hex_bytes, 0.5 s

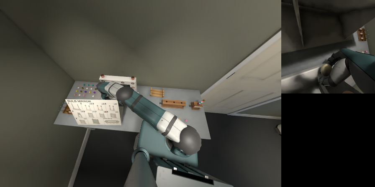R -315 875 435, 38 83 42, -77 53 -35, 46, tips 15 17 124, 21 77 125, 4 77 125. Base. Head 12 62. Camera 949, 0 88 47, 100 0 0

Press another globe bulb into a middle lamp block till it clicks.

8A17E96A681D7DC70A871800800800800800800800800800800800800800800
